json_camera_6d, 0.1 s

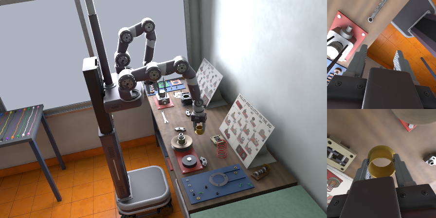R 245 135 1827, 12 84 53, -93 -10 37, 49. L -87 -139 2078, 12 84 52, -74 43 -52, 57. Base. Camera 1188, -11 -84 -53
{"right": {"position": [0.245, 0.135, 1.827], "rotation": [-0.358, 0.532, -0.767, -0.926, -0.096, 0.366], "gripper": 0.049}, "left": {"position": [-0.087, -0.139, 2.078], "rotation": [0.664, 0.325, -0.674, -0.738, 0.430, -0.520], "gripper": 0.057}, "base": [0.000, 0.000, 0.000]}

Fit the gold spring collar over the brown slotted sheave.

{"right": {"position": [0.216, 0.109, 1.793], "rotation": [-0.273, 0.535, -0.799, -0.955, -0.054, 0.290], "gripper": 0.039}, "left": {"position": [-0.087, -0.139, 2.078], "rotation": [0.664, 0.325, -0.673, -0.738, 0.431, -0.519], "gripper": 0.057}, "base": [0.000, 0.000, 0.000]}
